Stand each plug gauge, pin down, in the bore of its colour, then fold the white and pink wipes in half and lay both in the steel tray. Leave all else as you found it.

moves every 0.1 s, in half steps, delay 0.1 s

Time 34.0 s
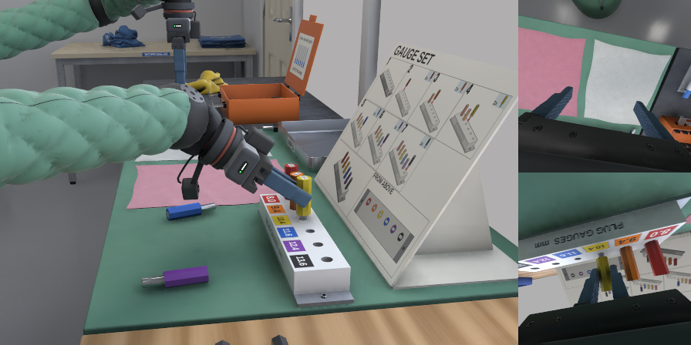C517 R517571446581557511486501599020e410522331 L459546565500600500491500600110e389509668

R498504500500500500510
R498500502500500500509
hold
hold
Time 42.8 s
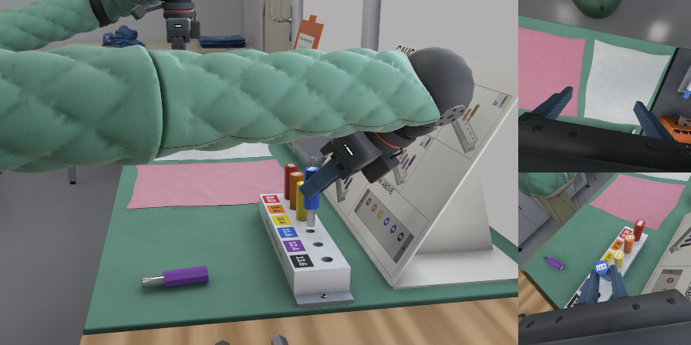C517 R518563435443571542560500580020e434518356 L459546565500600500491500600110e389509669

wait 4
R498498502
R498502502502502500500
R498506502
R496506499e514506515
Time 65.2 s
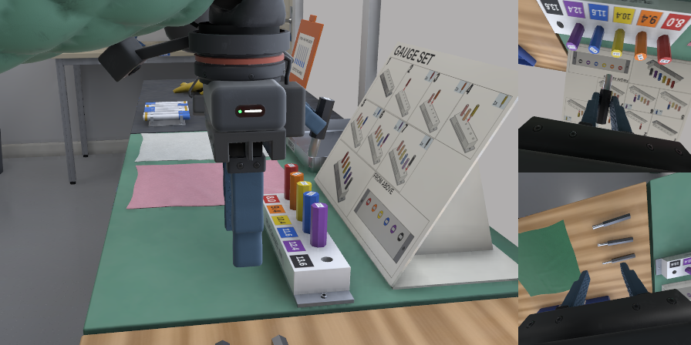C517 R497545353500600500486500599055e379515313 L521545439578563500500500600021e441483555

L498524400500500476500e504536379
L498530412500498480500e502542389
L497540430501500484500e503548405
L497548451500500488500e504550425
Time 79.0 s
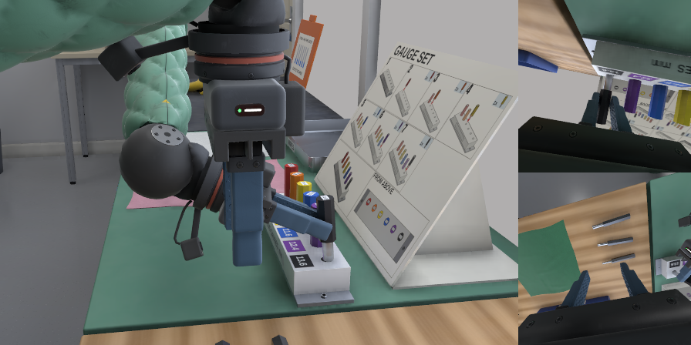C517 R496545353500600500486500599055e379515313 L521568413592539500500500600020e443499528

hold
L498500502500502502500
hold
hold
hold
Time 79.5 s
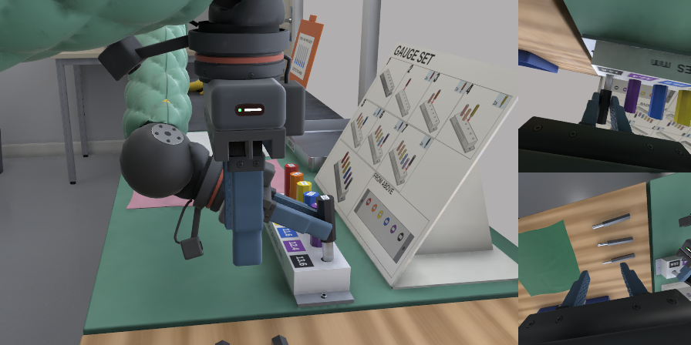C517 R496545354500600500486500599055e379515313 L521568413592539499501500600020e443499529

hold
L499502504
L499500506
L499500508
L501500508
L501500508
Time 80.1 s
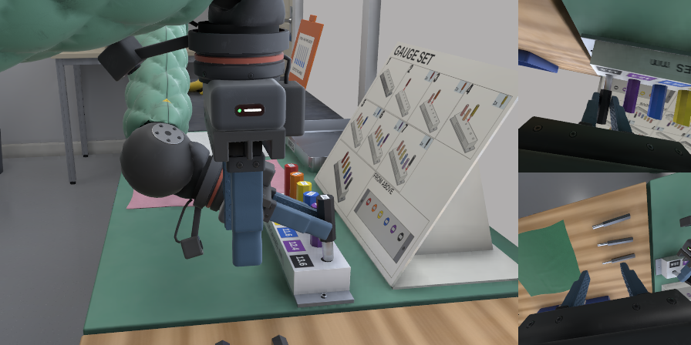C517 R496545353500600500486500599055e379515313 L521568413592539499501501600020e444499530

L501500506
L503500507
hold
L504502509
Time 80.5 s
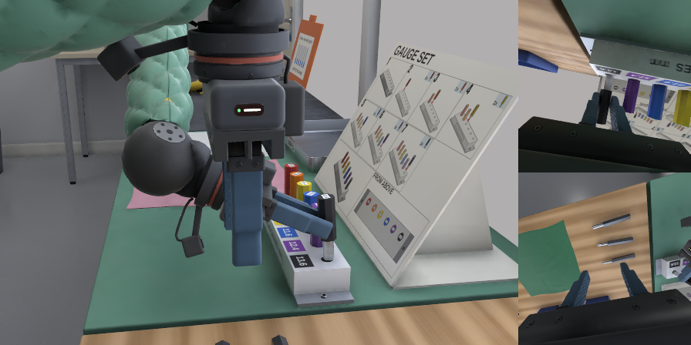C517 R496545353500600500486500599055e379515313 L521568413592540499501501600020e444500530

L504500509
L506500509
hold
L502502509
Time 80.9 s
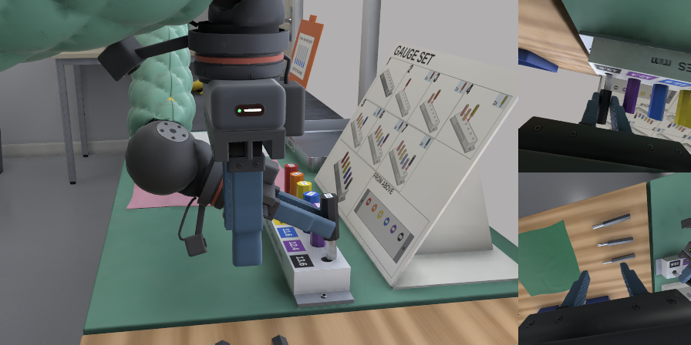C517 R496545353500600500486500599055e379515313 L522567414592540498501502600021e444500531

L503502507
hold
L503500505
L502502500
L500502498
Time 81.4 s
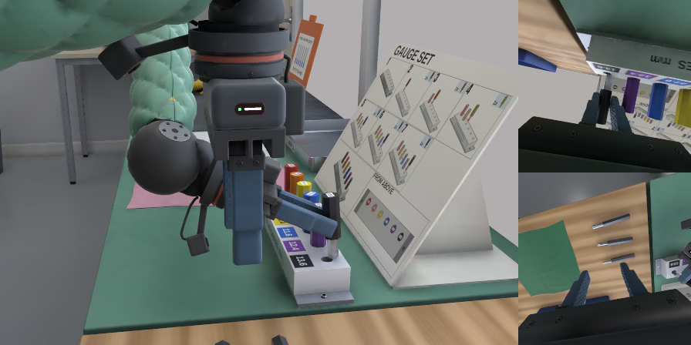C517 R497545354500600500486500599055e379515313 L523567414592540499501500600021e444500530

L499502494
L499500494
L499500496
L499500496
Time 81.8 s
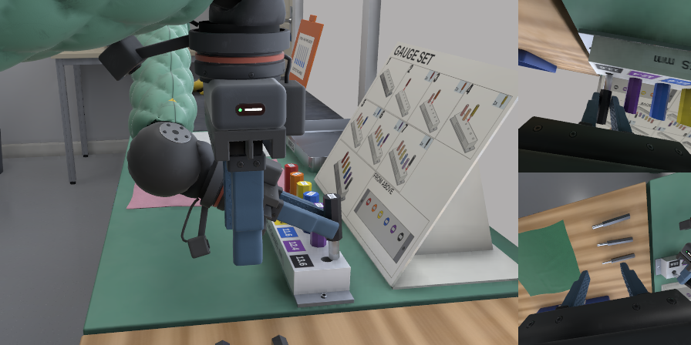C517 R497545354500600500486500599055e379515313 L523567413592540500500500600020e444500529

L496500497
L494500499
L494500499
L494500499
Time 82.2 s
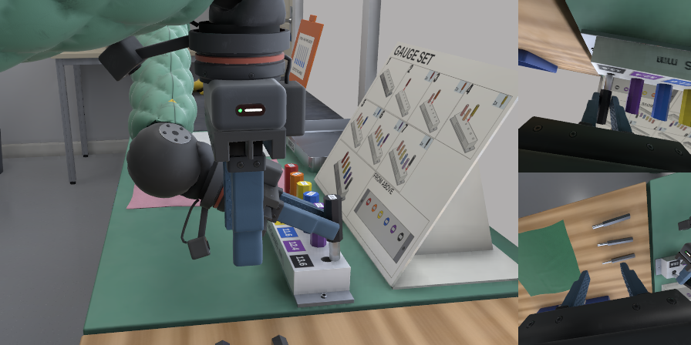C517 R497545354500600500486500599055e379515313 L523567412592539500500500600020e444501528

L492500497
hold
L494502499
L496502501
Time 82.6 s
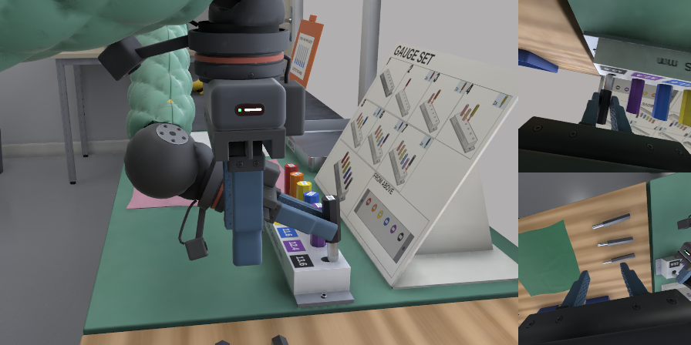C517 R496545353500600500486500599055e379515313 L522567412592539500500500600020e444501528

L494502501
hold
L492500501
hold
L494502501
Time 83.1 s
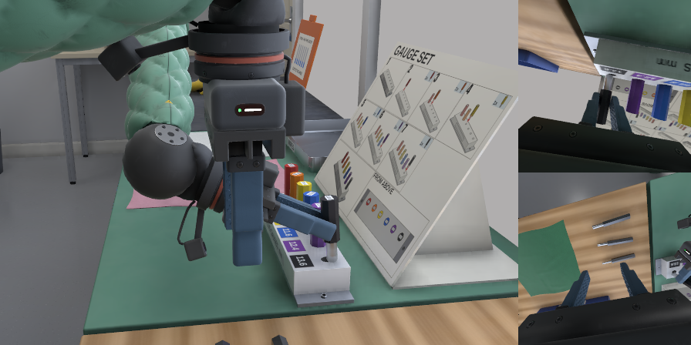C517 R497545353500600500486500599055e379515313 L522567412592539499501500600020e444501528

L495502503
L493502503
L493500505
hold
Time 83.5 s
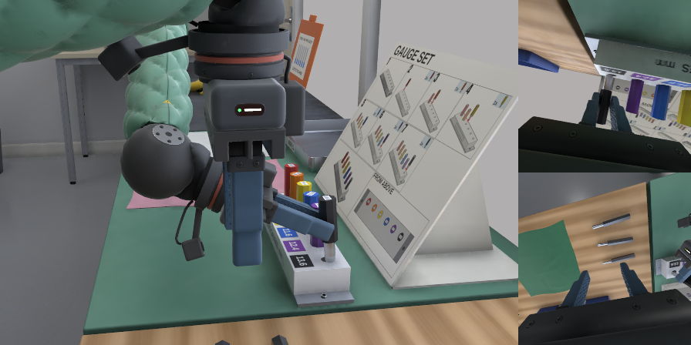C517 R496545353500600500486500599055e379515313 L521567412592539499501501600020e444501529

L497502506
L497502506
hold
L497500508
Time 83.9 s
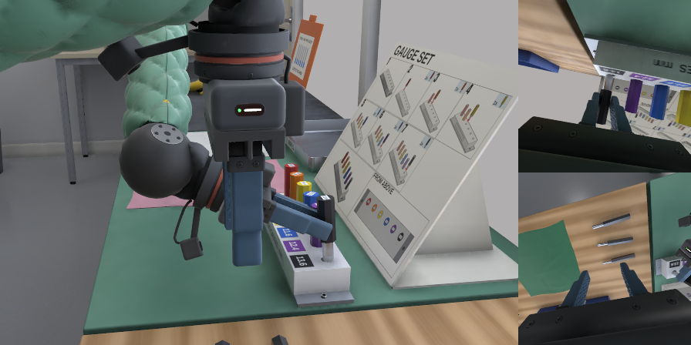C517 R496545353500600500486500599055e379515313 L521567412592539499501501600020e444501529

L497502508
L497500508
L497496504
L498496502
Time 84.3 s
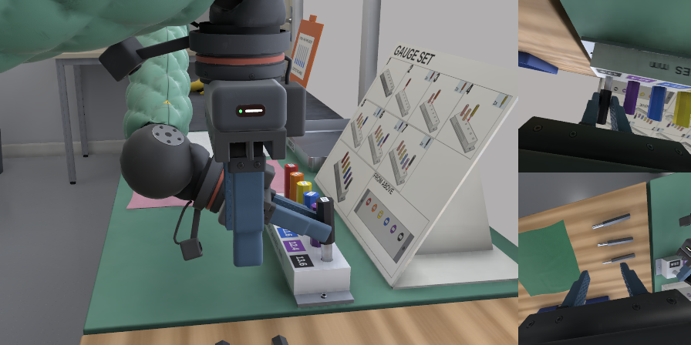C517 R497545353500600500486500599055e379515313 L521568413592540499501500600020e444501530

L498500502500500498500
hold
L498502502
hold
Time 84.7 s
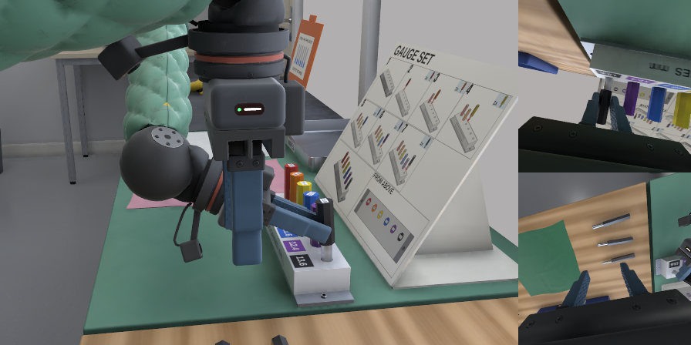C517 R496545354500600500486500599055e379515313 L521569413592539499501500600020e444501530

L498502502
L498500502
L498500502
L500500502
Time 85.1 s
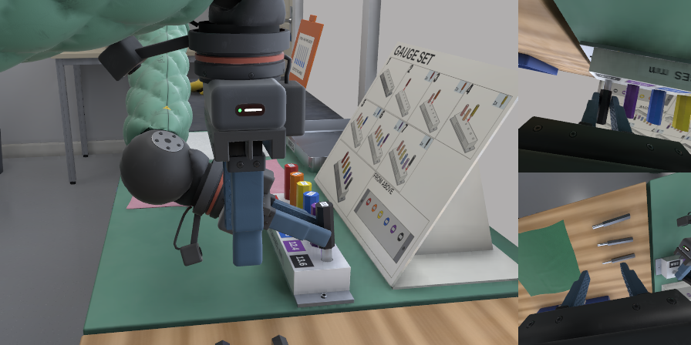C517 R497545354500600500486500599055e379515313 L521570413592539499501500600020e444502529

L500502502
hold
L497500504
L497500504
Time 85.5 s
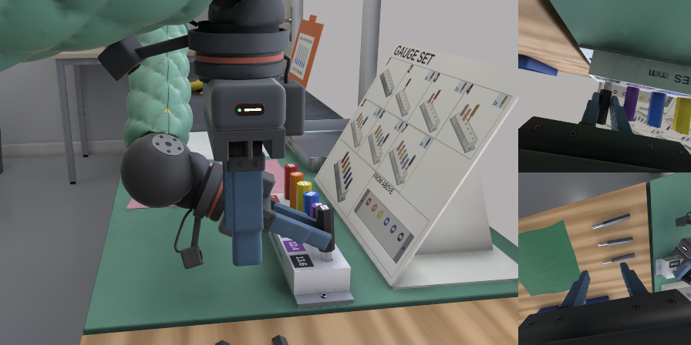C517 R496545353500600500486500599055e379515313 L521571413592540499501500600020e444503529

L498502502
L498500502500500500500
L498500502
L498500502
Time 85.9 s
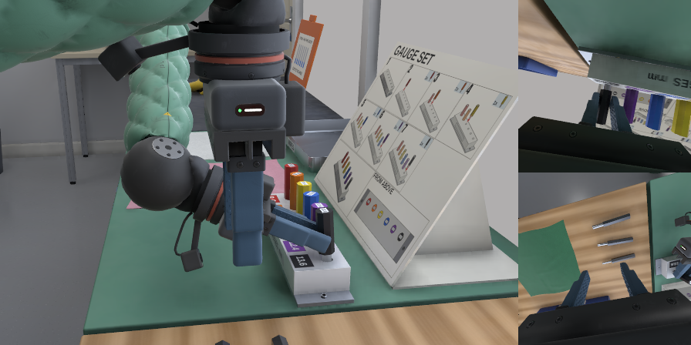C517 R497545353500600500486500599055e379515313 L521572413592540499501500600020e445503529

L498502502
L498502502
hold
L498504502
hold
L498504502500500502500
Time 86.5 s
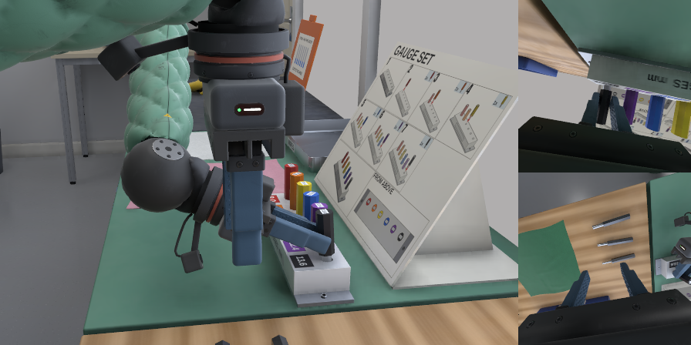C517 R496545354500600500486500599055e379515313 L521572413592539499501501600020e445504529

L498502502
hold
hold
L498496502
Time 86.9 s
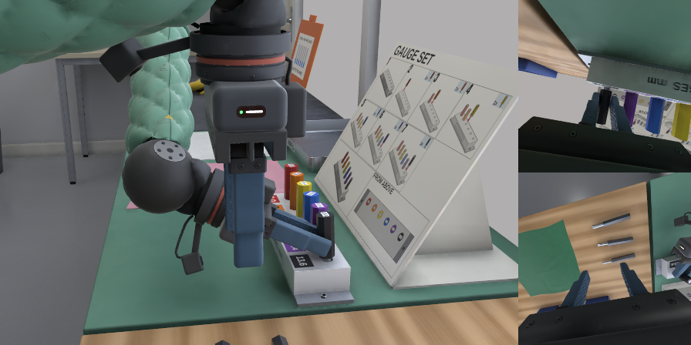C517 R497545353500600500486500599055e379515313 L521573413591540499501501600020e445504529

L498498502
L498500502
L498502502
L498504502
hold
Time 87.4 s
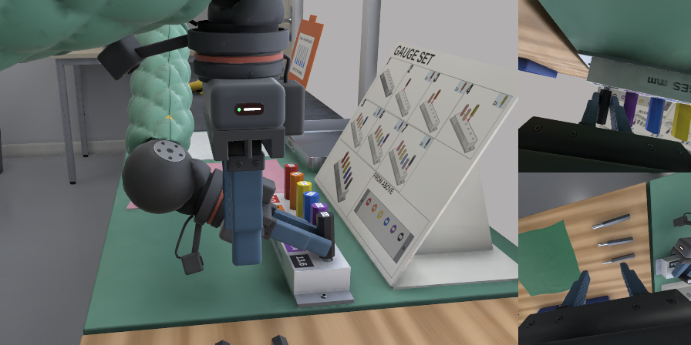C517 R496545354500600500486500599055e379515313 L521573413592540499501501600020e445505529

hold
hold
L498502502
L498500502498500500500
hold
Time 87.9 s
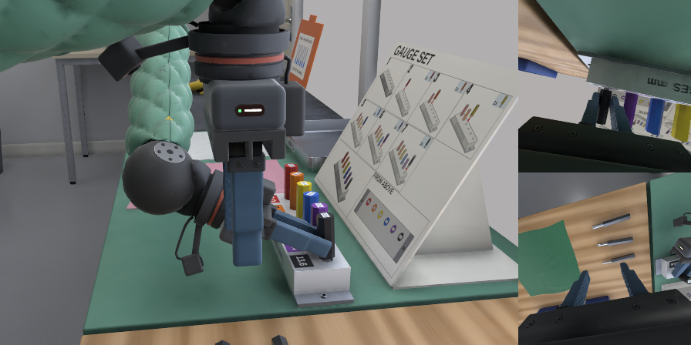C517 R497545353500600500486500599055e379515313 L521574413592540499501501600020e445505530

L498500502
hold
L498496502
hold
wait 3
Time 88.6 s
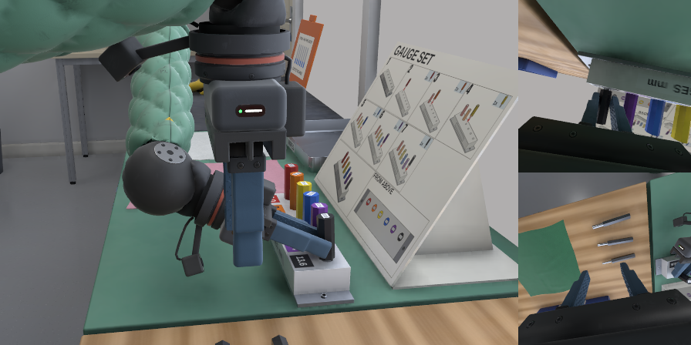C517 R497545353500600500486500599055e379515313 L521574413592540499501502600020e445505530

L498496502500500500510
L498496502500500500509
hold
hold
hold
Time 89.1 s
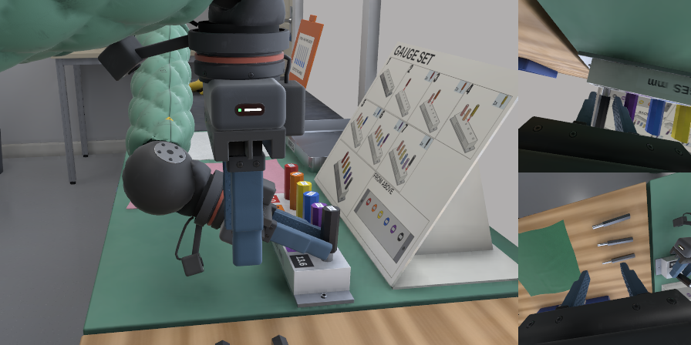C517 R496545353500600500486500599055e379515313 L521574413592540499501501600029e445505530

L497496504
hold
hold
hold
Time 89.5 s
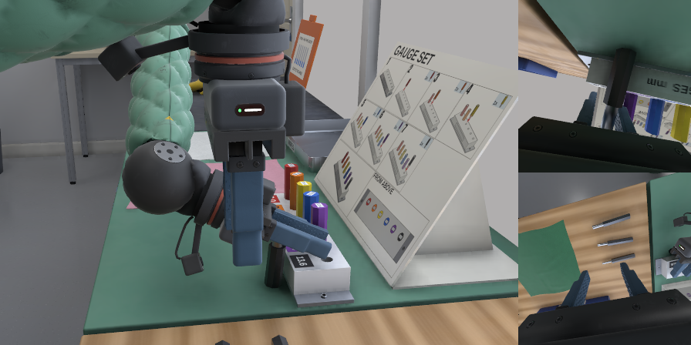C517 R497545353500600500486500599055e379515313 L521573413592540499501501600029e445505530

hold
hold
hold
hold
L492496501
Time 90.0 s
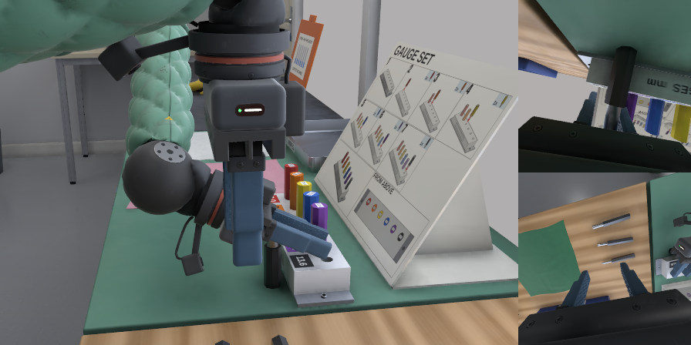C517 R497545353500600500486500599055e379515313 L521574413592540499501501600029e445505530

L486496501500500500503
L475496504500498500500
L469496504499496504509
L462502505500490510500e497508481
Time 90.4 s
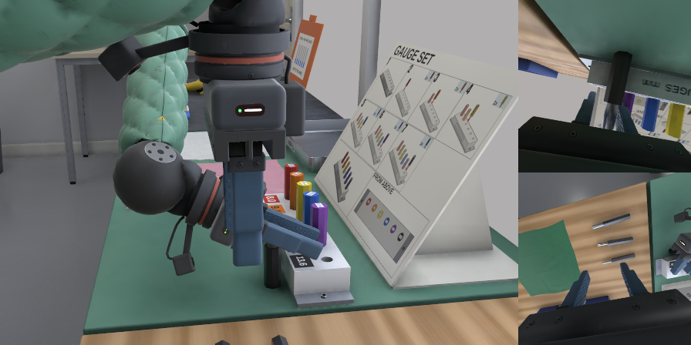C517 R496545353500600500486500599055e379515313 L517573413591541500500502600038e445505530

L460506505501484514503
L461508503501482518500
L467512504499482518500
L471512505499486516500
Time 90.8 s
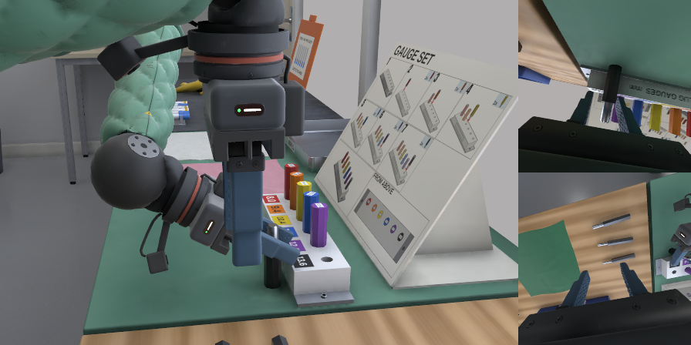C517 R496545353500600500486500599055e379515313 L509576414585552511487501599041e445506527

L475508504500490510500
L481504503499492506500
L486502501499496504500
hold
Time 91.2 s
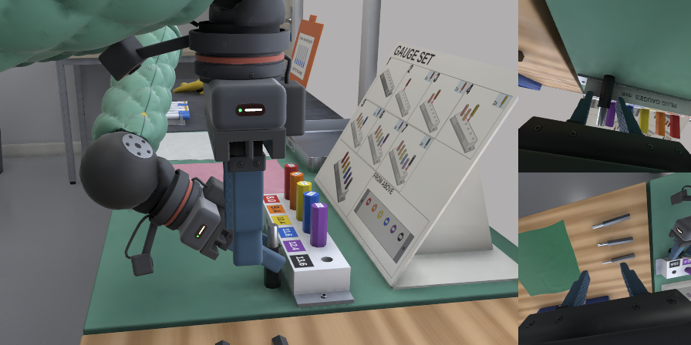C517 R497545354500600500486500599055e379515313 L505578414581557515481500598041e445508526

L498498502
L498498502500500500460
hold
L498496502
hold
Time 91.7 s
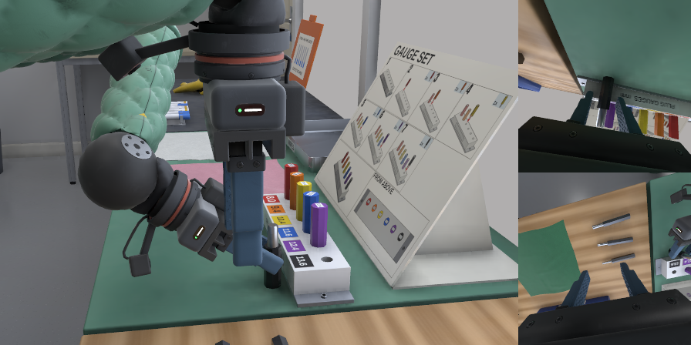C517 R497545353500600500486500599055e379515313 L505578414580557515482500598027e445508526

hold
hold
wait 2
L498490502e497502485
L493486503498498502500
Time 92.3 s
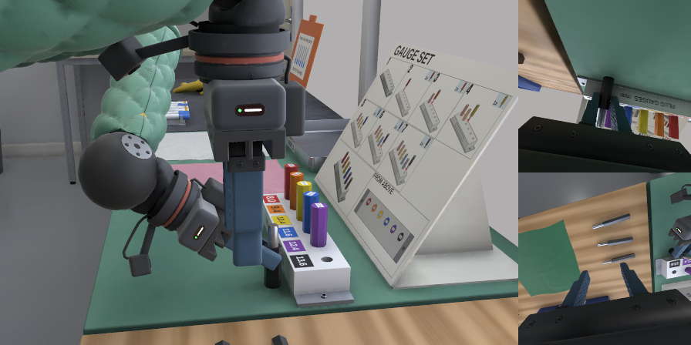C517 R497545353500600500486500599055e379515313 L505578414580557515481500598021e445508526

L487482504497500506500
L485482505498500512500
L482488507496500520500
L480494509495500528500
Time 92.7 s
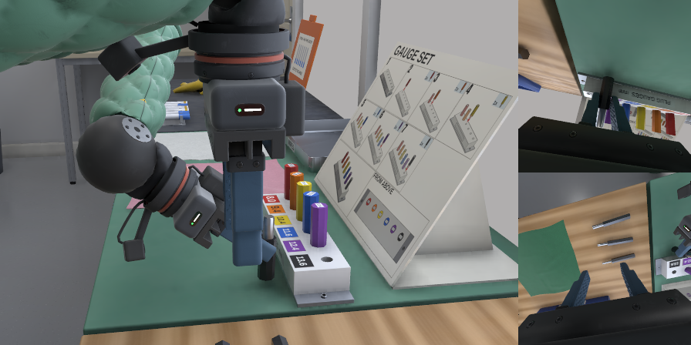C517 R496545354500600500486500599055e379515313 L502575414575565514481500598021e445507529

L481500513494502533500
L481502513494502535500e509530516
L481504513493502537500
L480504511493500537500
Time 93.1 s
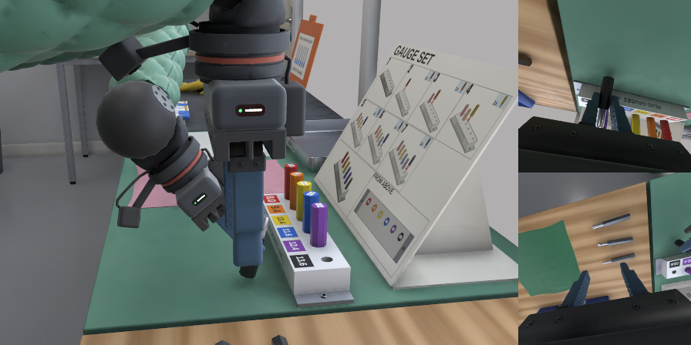C517 R497545354500600500486500599055e379515313 L498576417556582510482500598021e447511535

L479504512493500537500
L479504512493502537500
L479504512494502535500e506538503
L477504512493500537500
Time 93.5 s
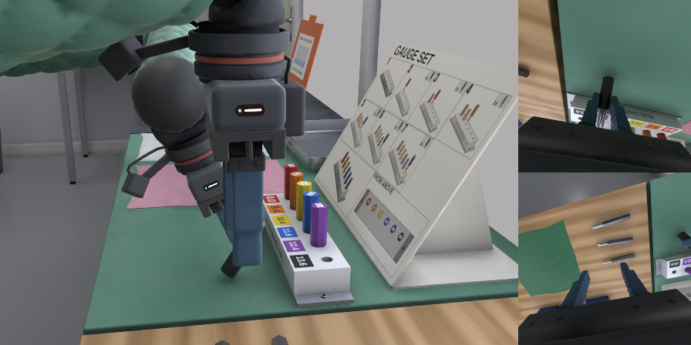C517 R497545354500600500486500599055e379515313 L494578419531595505483500599021e449519540

L477502512493500537500
L479502512495502538500
L479502512495502536500
L478502510494502535500
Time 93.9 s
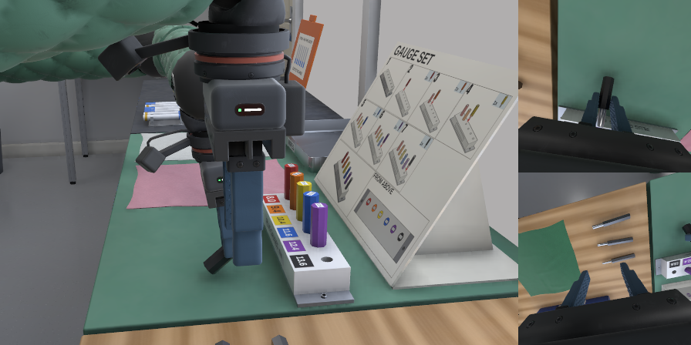C517 R497545354500600500486500599055e379515313 L490579421503600501484500599021e450527542

L479502512494502535500
L477502512495500538500
Re509500504 L479502512495500538500e497542481
L477502512495502538500e495540483
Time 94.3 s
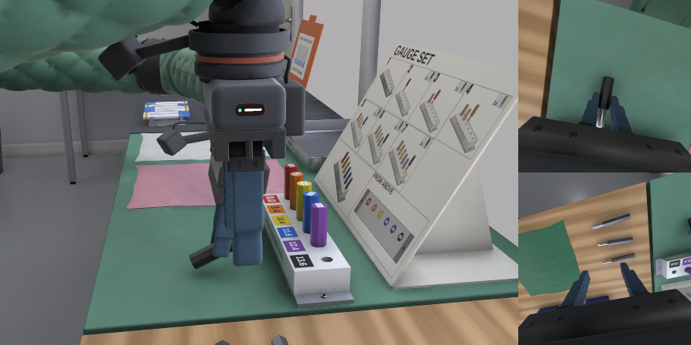C517 R497545354500600500486500599055e379515313 L486581423476597497485500599021e450536543

Re509502504 L477500512495502538500
L477502512495502536500
L482508511496500532500e494544479
L486504510495500526500
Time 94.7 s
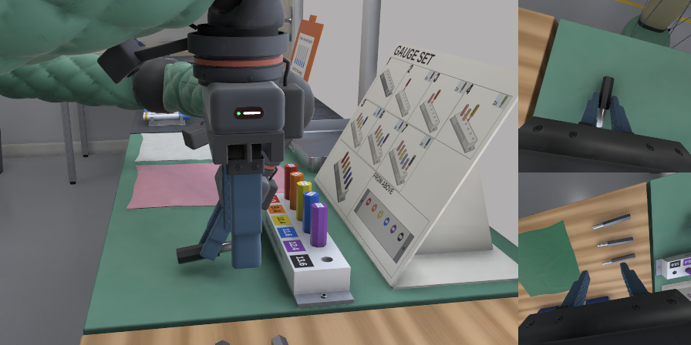C517 R497545353500600500486500599055e379515313 L482582426451587494486499599021e450544542

L488510508497500518500
L493512505498500510500
L496508501
L498506502500500502516
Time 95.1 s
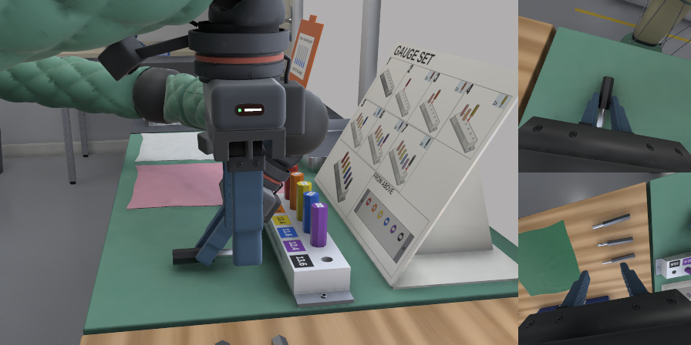C517 R497545353500600500486500599055e379515313 L480585426443582492486500599021e449549541

hold
L498498502
hold
hold
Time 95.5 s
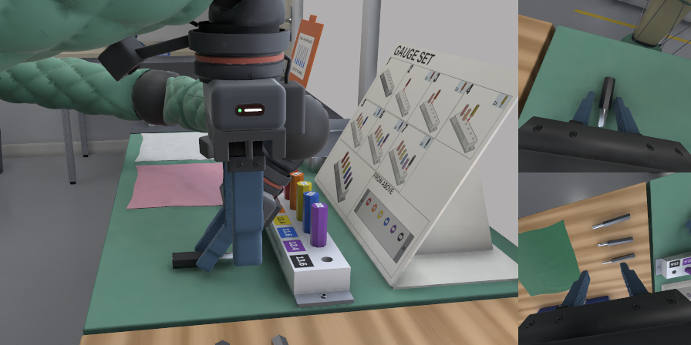C517 R497545354500600500486500599055e379515313 L480585426443582492486500599037e449549541

hold
L500488502e499488484
L503478505e501474486
L505466517500500498500e502462498
L504460531501502496500e504460509
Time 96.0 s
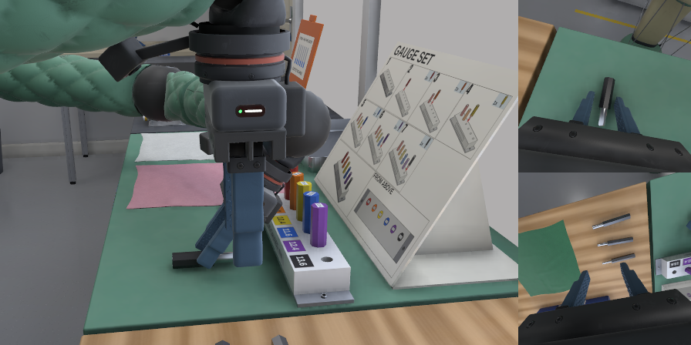C517 R497545353500600500486500599055e379515313 L481583427443582492486500599037e450544543

L500458555501500494500
L496462575501500492500
L495470595501500492500
L491476606502500490500e499494593
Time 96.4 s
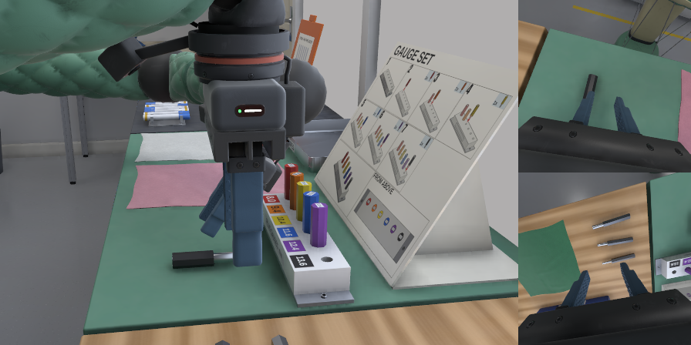C517 R497545354500600500486500599055e379515313 L481575440447585493486500599037e451538559

L488480612502500490500e496488597
Re509500504 L488480610500502490500e493488596
L488482612502502490500
L488478610502500490503
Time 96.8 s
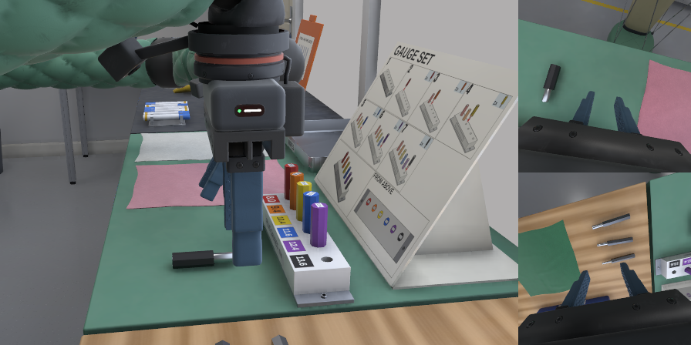C517 R496545353500600500486500599055e379515313 L479571463454589494487500599037e449535583

L488482610502500490500
R497498504 L490480612502500490505e476492589
R494498513500500498500 L488482610502500490500e472486586
R489504524501500494500 L490482610502500488508e465470591
